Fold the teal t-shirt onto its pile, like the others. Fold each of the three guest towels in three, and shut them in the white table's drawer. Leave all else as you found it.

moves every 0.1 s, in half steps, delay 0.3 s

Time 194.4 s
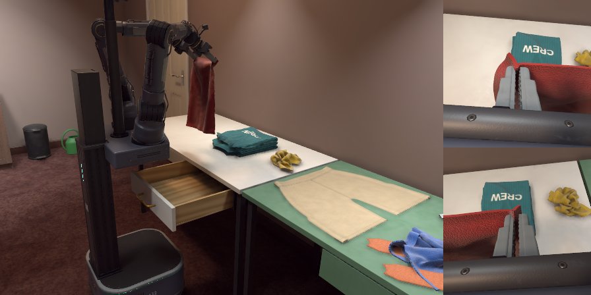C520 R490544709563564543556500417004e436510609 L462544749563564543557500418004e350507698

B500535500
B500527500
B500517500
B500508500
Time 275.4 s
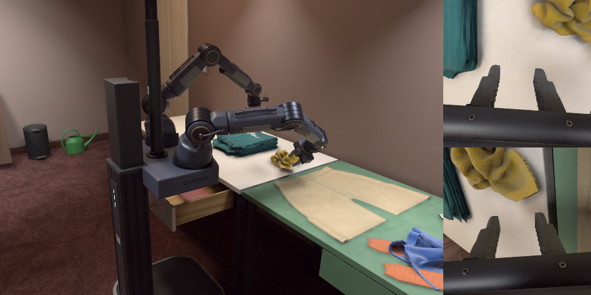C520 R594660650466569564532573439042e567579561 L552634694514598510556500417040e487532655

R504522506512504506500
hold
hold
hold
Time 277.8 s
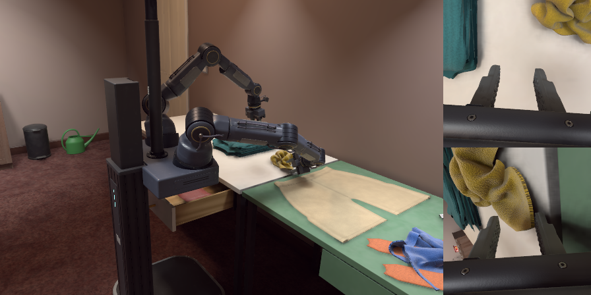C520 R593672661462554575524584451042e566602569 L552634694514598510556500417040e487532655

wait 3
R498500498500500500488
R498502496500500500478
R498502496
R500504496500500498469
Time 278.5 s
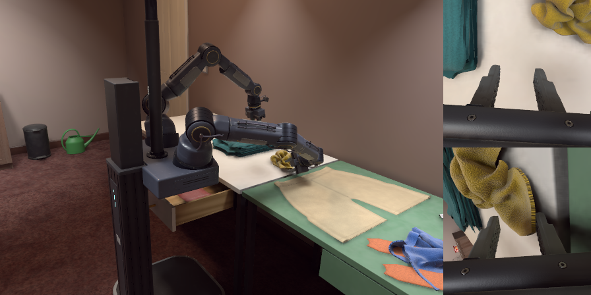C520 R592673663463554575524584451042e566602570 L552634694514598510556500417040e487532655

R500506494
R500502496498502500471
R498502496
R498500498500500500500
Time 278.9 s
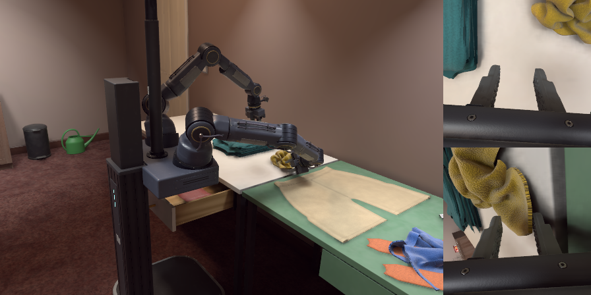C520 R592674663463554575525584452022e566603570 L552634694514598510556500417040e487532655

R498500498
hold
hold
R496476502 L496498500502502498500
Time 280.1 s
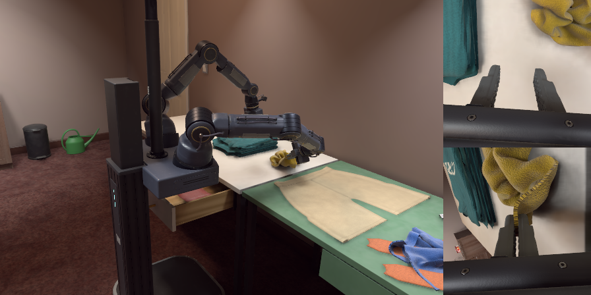C520 R591656663463555575524584451003e567588565 L551634694523597513550500414044e484528655

R488420504498500498500 L486492490508518480503
R488418504 L482490490508518478500
R486416502498500500500 L480490488510516476500
R486412502 L480488486510518476500
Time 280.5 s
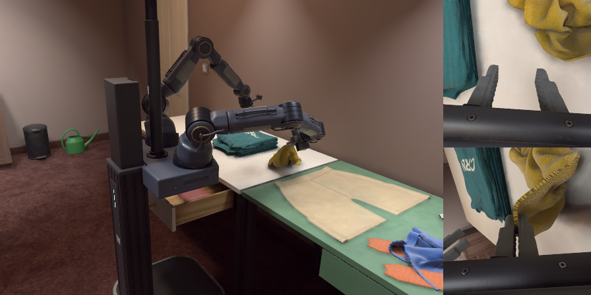C520 R590639664464556574525583450003e566575562 L549632692539591514539498408047e476523660

R486412500498500498500 L480488484508518478503
R488412498498498498500 L480488484508518476500
R488412496496498498500 L482488484508518476500
R490414496 L484490484506518478500
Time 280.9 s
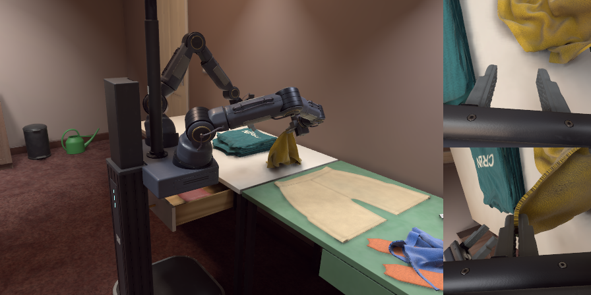C520 R588623664464557574525582448003e564566561 L546630690554583514528498404050e469520666

R490410494 L484490482502520478503
R490416492498500500500 L486488482498518480500
R490414492498500498500 L486488482498518480500
R488412494498500498500 L486490480500518480500
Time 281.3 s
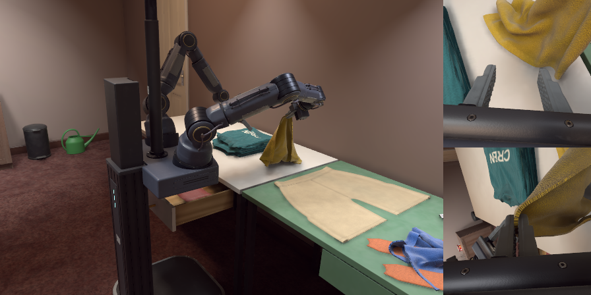C520 R585603664464559572526581447003e560553560 L542628686569572509514499401053e458521679

R488416492e482472502 L486490480500518480503
R488420492498500500500e484478502 L488490480498518480500
R490420490498500498500 L488492480498518480500
R490422490498500498500 L488490480498516482500
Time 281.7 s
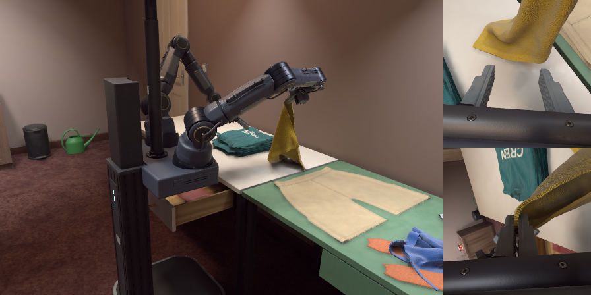C520 R583582662465561571527579445003e554542559 L539626682581559497498497400056e446528696

R490426490 L488490478498516482500
R490428490498500500500 L488490480500516482500
R490428490 L488492482500514484503
R490434490498500498500 L490492482498514484500
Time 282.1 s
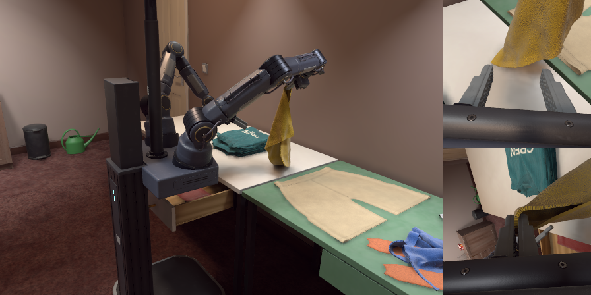C520 R582568661466562570527578444003e550538560 L537624679586549487487497401056e440535703

R490436488498500498500 L490494480498514484504
R490442490 L492494482500512486500
R492450490498500500500 L492494484500510488500
R496468492 L496496490500506492500
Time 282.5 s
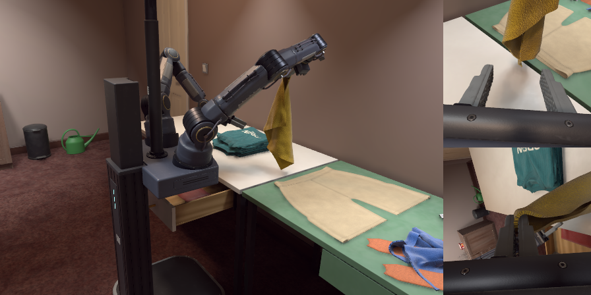C520 R579551658466564569528577443003e546533563 L534622674590536476474498403060e432545712

L498498496
L500498496500502500500
R498500498
hold
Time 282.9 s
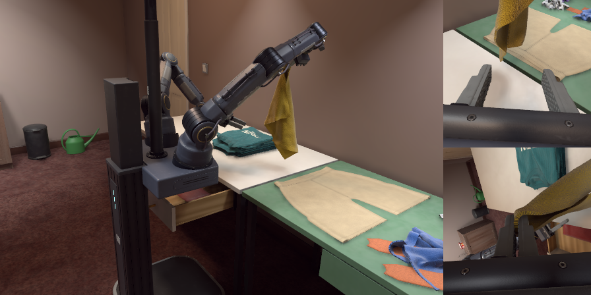C520 R579544657466564569528577442003e545532565 L533622672591530471470500405060e430549714

hold
hold
R498500496
hold
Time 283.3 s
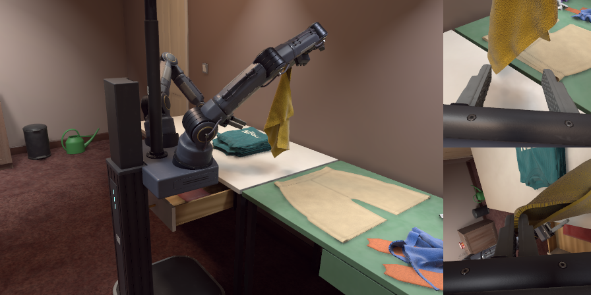C520 R579544657466564569528577442003e545532565 L533621672591531471469500405060e430549714

hold
R498498498500500498500
hold
hold
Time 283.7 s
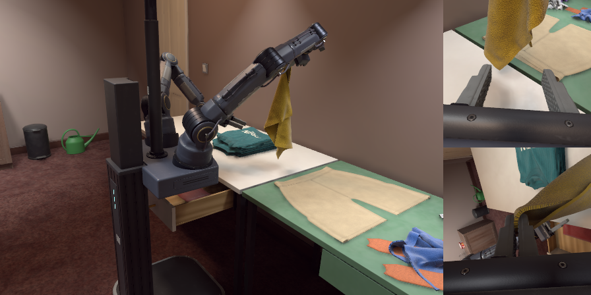C520 R579544657466564569528577442003e545532565 L533622672591531471469500405060e430549714

hold
hold
hold
hold
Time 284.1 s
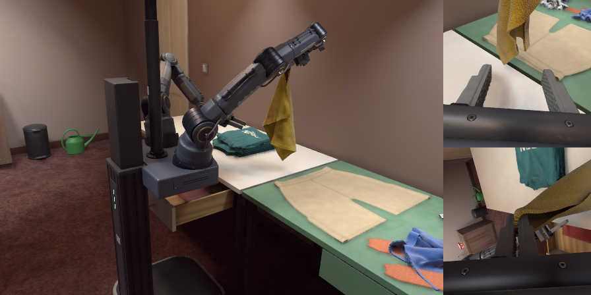C520 R579544657467564569528576442003e545532565 L533622672591531471469500405060e430549714

hold
hold
hold
hold
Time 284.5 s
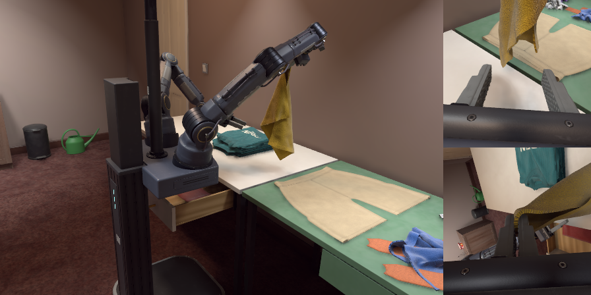C520 R579544657467564569528576442003e545532565 L533622672591531471469500405060e430549714

hold
hold
hold
hold
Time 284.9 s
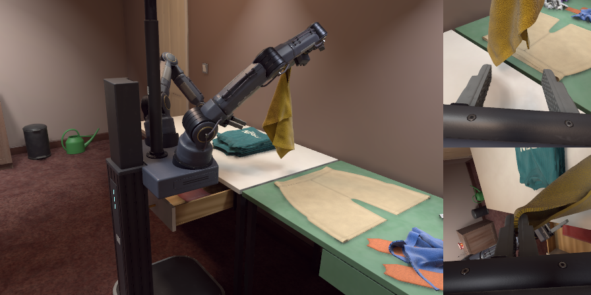C520 R579544657467564569528576442003e545532565 L533622672591531471469500405060e430549714

hold
hold
hold
hold
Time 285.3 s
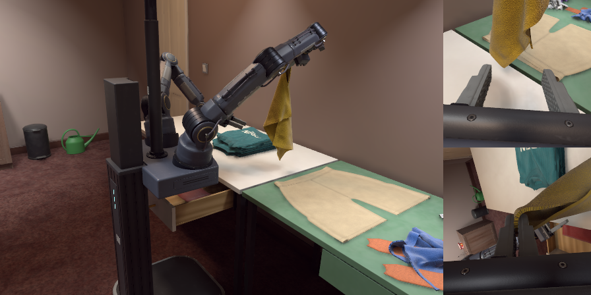C520 R579544657467564569528576442003e545532565 L533622672591531471469500405060e430549714

hold
hold
hold
hold
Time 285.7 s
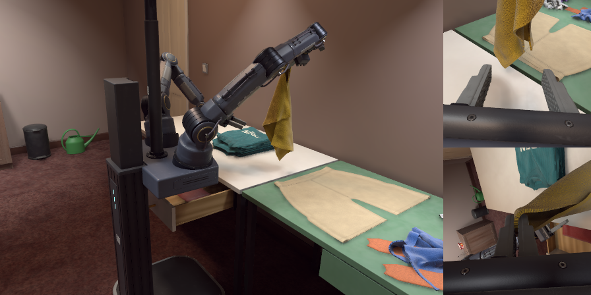C520 R579544657467564569528576442003e545532565 L533622672591531471469500405060e430549714

hold
hold
hold
hold
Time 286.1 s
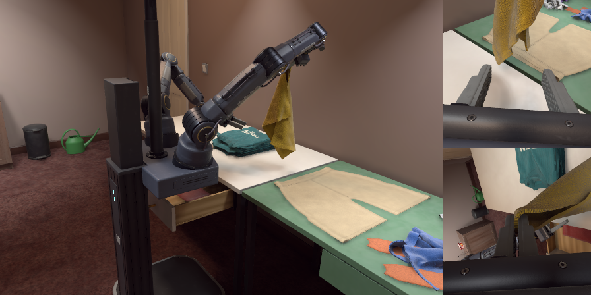C520 R579544657467564569528576442003e545532565 L533622672591531471469500405060e430549714

hold
hold
hold
hold
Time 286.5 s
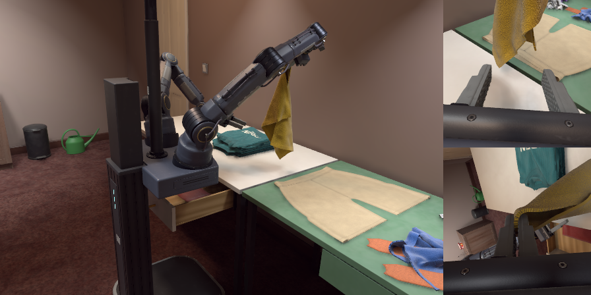C520 R579544657467564569528576442003e545532565 L533622672591531471469500405060e430549714

hold
hold
hold
hold
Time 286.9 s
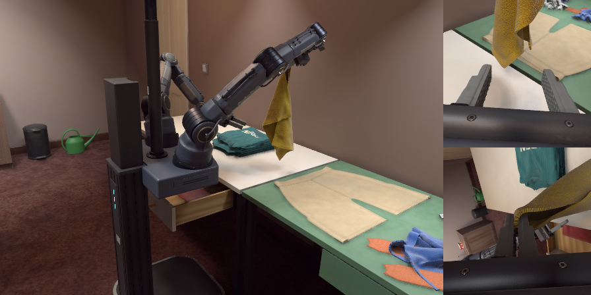C520 R579544657467564569528576442003e545532565 L533622672591531471469500405060e430549714

hold
hold
hold
hold
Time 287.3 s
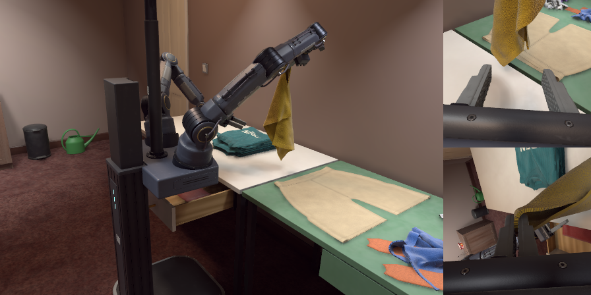C520 R579544657467564569528576442003e545532565 L533622672591531471469500405060e430549714

hold
hold
hold
hold
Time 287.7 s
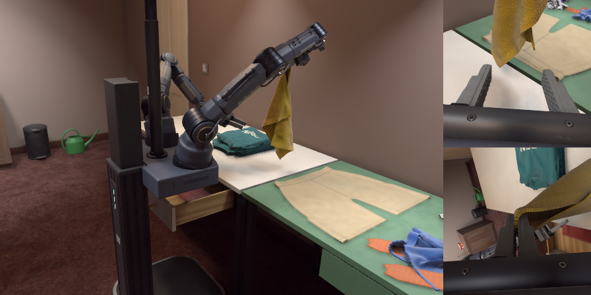C520 R579544657467564569528576442003e545532565 L533622672591531471469500405060e430549714

hold
hold
hold
hold
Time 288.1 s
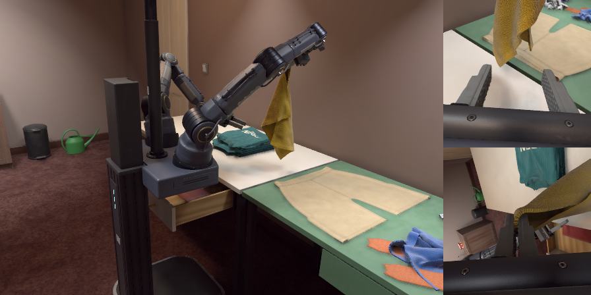C520 R579544657467564569528576442003e545532565 L533622672591531471469500405060e430549714

hold
hold
hold
hold
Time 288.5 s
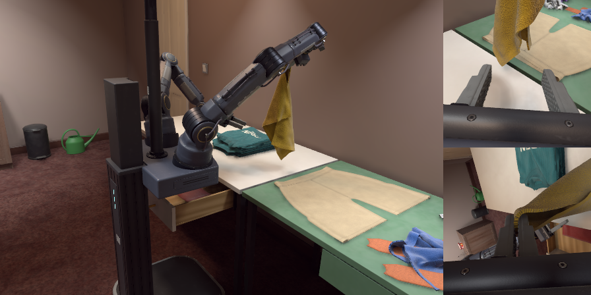C520 R579544657467564569528576442003e545532565 L533622672591531471469500405060e430549714

hold
hold
hold
hold
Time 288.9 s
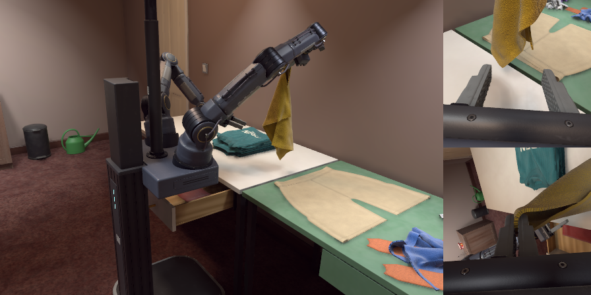C520 R579544657467564569528576442003e545532565 L533622672591531471469500405060e430549714

hold
hold
hold
hold
hold
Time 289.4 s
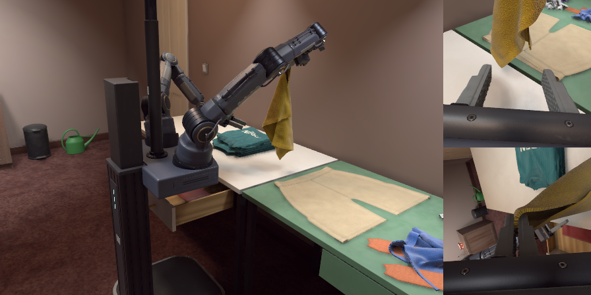C520 R579544657467564569528576442003e545532565 L533622672591531471469500405060e430549714

hold
hold
hold
hold
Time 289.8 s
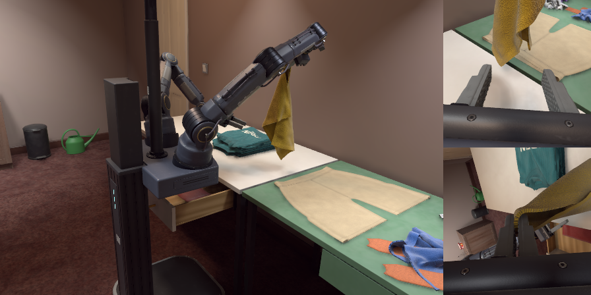C520 R579544657467564569528576442003e545532565 L533622672591531471469500405060e430549714

hold
hold
hold
hold
hold
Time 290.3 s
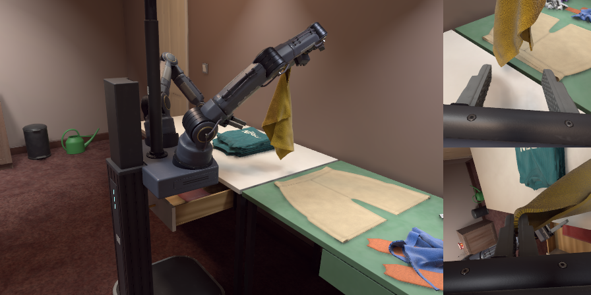C520 R579544657467564569528576442003e545532565 L533622672591531471469500405060e430549714

hold
hold
hold
hold
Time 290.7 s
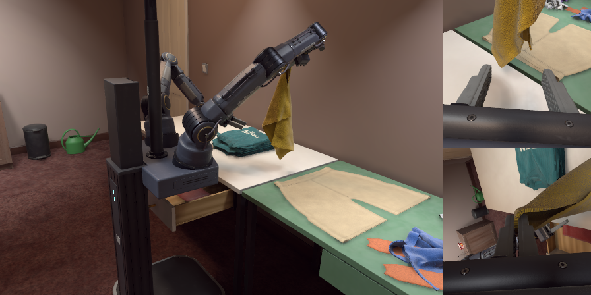C520 R579544657467564569528576442003e545532565 L533622672591531471469500405060e430549714

hold
hold
R498498496 L498498498500498500500
R496498496500508500500 L498496492500496500500
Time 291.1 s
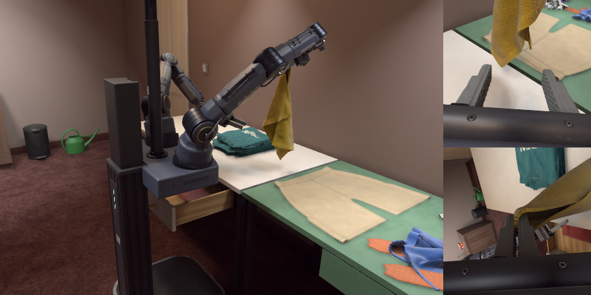C520 R579544657467564569528576442003e545532565 L533622672591531471469500405060e430549714

R492498496502518500500 L498494486500492500500
R490498494502522500500 L496492482500490500500
R490498492502524500500 L496492482500488500500
R490500496502524500500 L498492482500488500500
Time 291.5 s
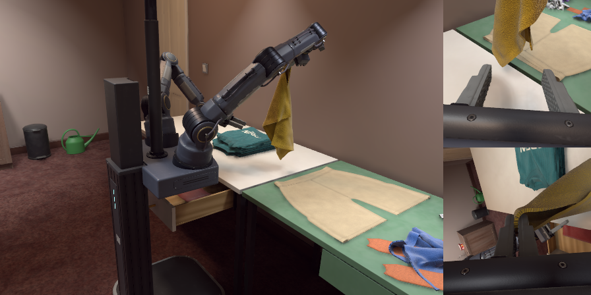C520 R579544657470564570526577441003e543529561 L533621671591531473471500404060e432547713

R492498496502526500500 L498494480500488500500
R492498496504528500500 L498492480500486500500
R490498494504528500500 L498492480500486500500
R490498494502530500500 L500490480500486500500
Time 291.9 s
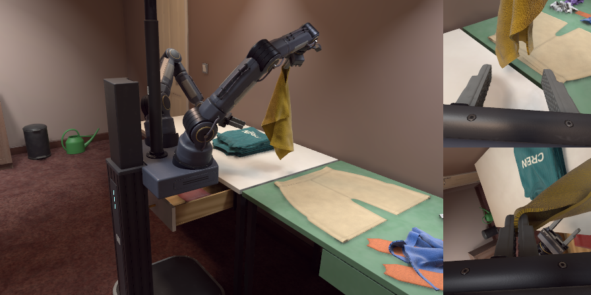C520 R577545656483563576515578439003e536523553 L533620668593531481480499402060e438542710

R492498498502530500500 L500492482500486500500
R492498498504530500500 L500492482500484500500
R492498498504532500500 L502492482502484500500
R496498498502532500500 L504490482502484500500
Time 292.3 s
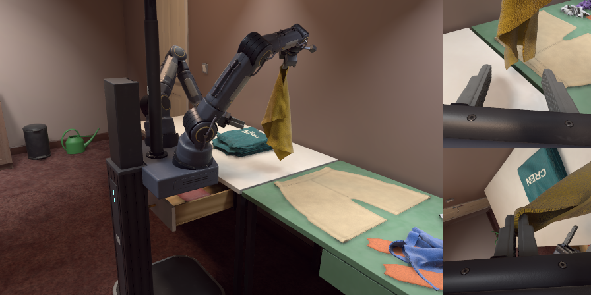C520 R575544656500561579501579439003e527517547 L533618664595531491490499400060e445539706

R496498500502532500500 L506490484500484500500e540502485
R498498502502534500500 L508492484500484500500
R498498502502534500500 L508492486500484498500
R500498502504534500500 L510490486500484498500
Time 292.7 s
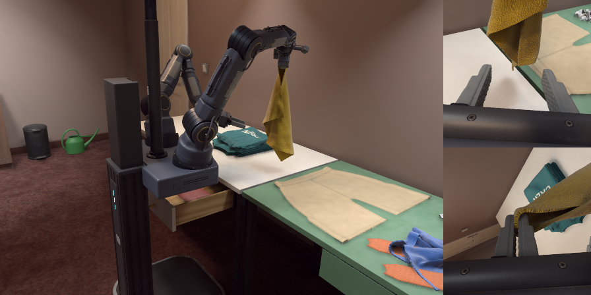C520 R574544656519560578487580442003e519513545 L534616660595531502503500400060e454538702

R500498502504536498500 L510488486500484498497
R498498502502536498500 L510488486500482498500
R498498504502536498500 L510490486502482498500
R498500504502536498500 L510490486502484498500
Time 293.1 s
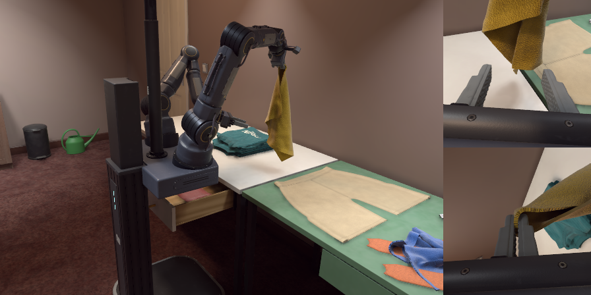C520 R575545657539558572473581449003e513510546 L536615657594530514515500401060e464539697

R498498502504536498500 L510490486500484498500
R498496502504538498500 L510490484500482498500
R498498500504536498500 L510490486500482500500
R496498502502536498500 L510490486500484500500
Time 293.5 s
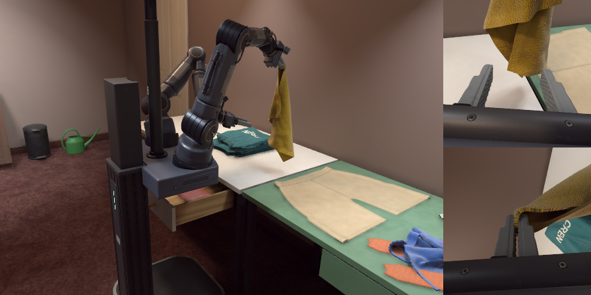C520 R575545658557556560462583458003e510509551 L538613654592529526527500404057e473540691

R496498502502536498500 L508488486502484498497
R496498502502536498500e503504544 L508490486502484498500
R498498500502536496500 L510490486500484498500
R500498500502534496500 L512490488502484498500
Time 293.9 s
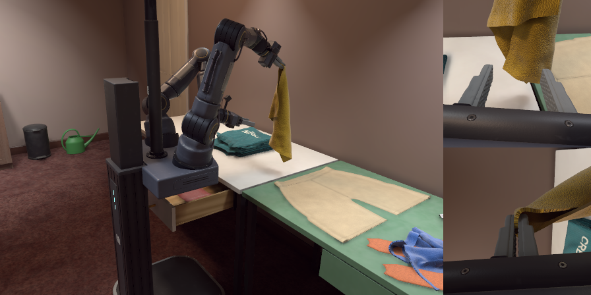C520 R574544659572554543454584471003e509508560 L541611651588528538540500408057e481541684

R498498502502532496500 L512490490502484496500
R500498504500534496500 L512490490502484496500
R502500506500532498500e485510566 L514490492502486498500
R504502506500532498500e457508573 L516490492502486498500
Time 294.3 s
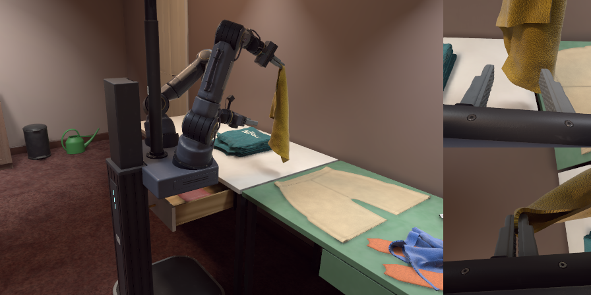C520 R575544659582552523450585485003e509510570 L543609648583527549551501414054e487543677

R502500506500530496500e439510577 L514490494502486498497e516502474
R502494506500528496500e445518575 L514492494502488498500e511496470
R504494506502528496500e463526573 L516492496502488498500e509494470
R506498506502528496500 L516492496502488498500e509494470
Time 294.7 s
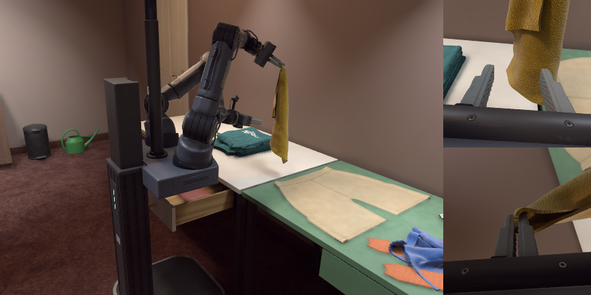C520 R576545660586551502449586497003e501512586 L547607647577524558560500420054e491544671

R506500506500526496500e493536564 L516492496500488498500e507494472
R506500506500524498500 L516492496500488498500e507496472
R504498508500524498500 L514492498502488498500e507496472
R504498506500524498500 L512492498502490498500e506496474
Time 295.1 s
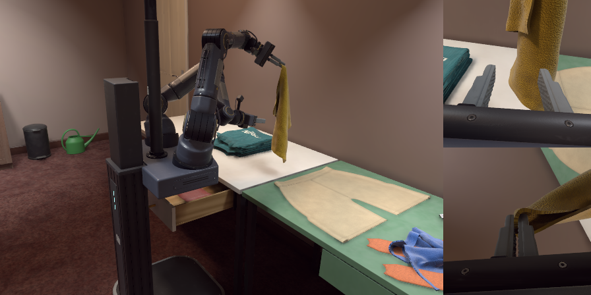C520 R577544662586549484452587509003e496518601 L551606646572523566567500426051e493542665

R504498504500520498500 L512494496502492498500e506496476
R502498502500512498500 L508494496500494500500e504498484
hold
L498498498
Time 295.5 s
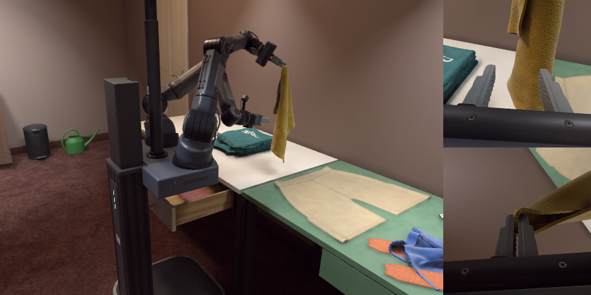C520 R578544664583548470455588516003e498525610 L554604646567521571573500432051e494542660

hold
hold
hold
hold
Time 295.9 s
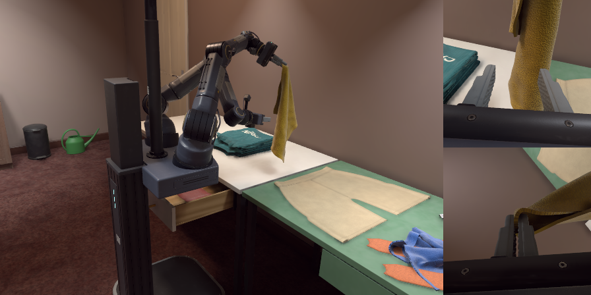C520 R579544664581547466457588518003e499528613 L555604645565521573575500434051e494541658

hold
hold
hold
hold
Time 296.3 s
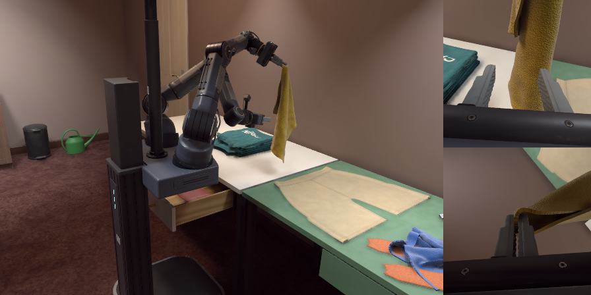C520 R579544664581547466456588518003e499528613 L555604646565521573575500434051e494541658

hold
hold
hold
hold
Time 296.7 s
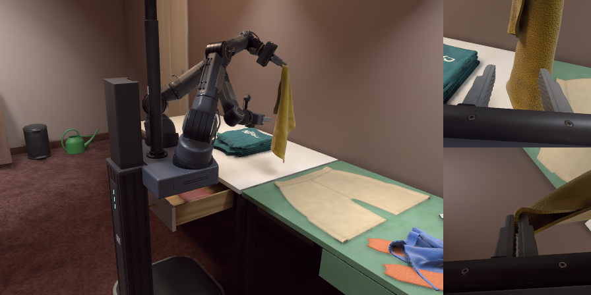C520 R579544664581547466456588518003e499528613 L555604646565521573575500434051e494541658

hold
hold
hold
hold
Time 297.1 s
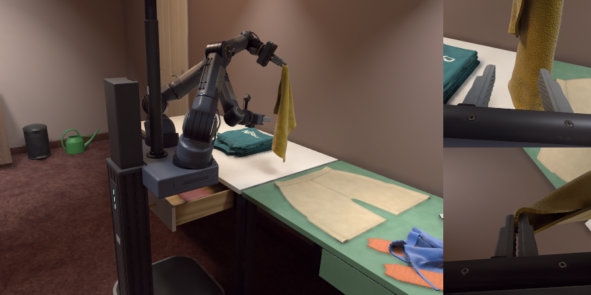C520 R579544664581547466456588518003e499528613 L555604645565521573575500434051e494541658

hold
hold
hold
hold
hold
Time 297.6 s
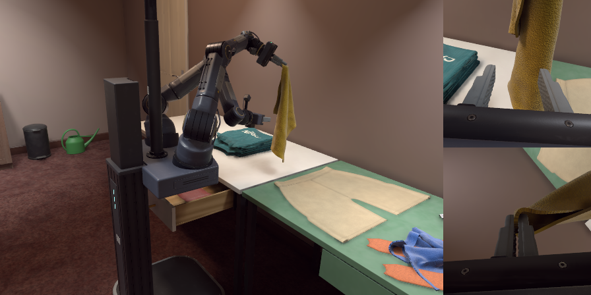C520 R579544664581547466456588518003e499528613 L555604645565521573575500434051e494541658

hold
hold
hold
hold
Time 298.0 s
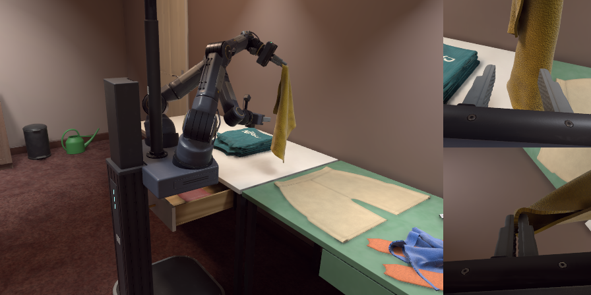C520 R579544664581547466456588518003e499528613 L555604645565521573575500434051e494541658

hold
hold
hold
hold
